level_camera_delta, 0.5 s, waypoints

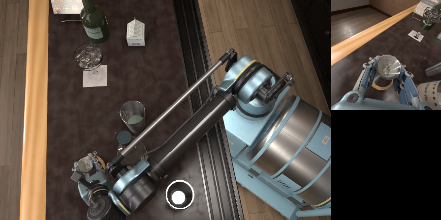R -265 974 176, -43 64 63, 83 0 56, 44. Camera 1052, 0 93 36, 100 0 0

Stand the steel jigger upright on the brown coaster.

R500502500500500500494
